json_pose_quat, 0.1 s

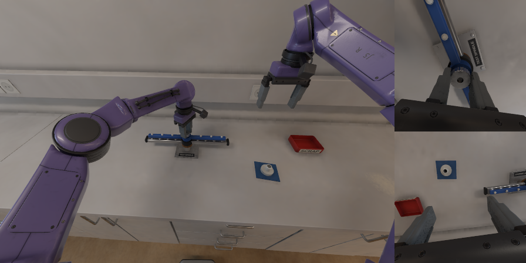R 537 -253 333, 0 0 -100, 0 100 0, 94. L 624 58 119, 0 0 -100, -84 55 0, 34. Base. Camera 133 0 573, 74 1 -67, 1 -100 0
{"right": {"position": [0.537, -0.253, 0.333], "rotation": [0.000, 0.000, -1.000, 0.000], "gripper": 0.094}, "left": {"position": [0.624, 0.058, 0.119], "rotation": [0.001, 0.476, -0.880, 0.001], "gripper": 0.034}, "base": [0.000, 0.000, 0.000]}

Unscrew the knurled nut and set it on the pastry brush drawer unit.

{"right": {"position": [0.538, -0.253, 0.333]}, "left": {"rotation": [0.000, 0.731, -0.683, 0.002], "gripper": 0.000}}
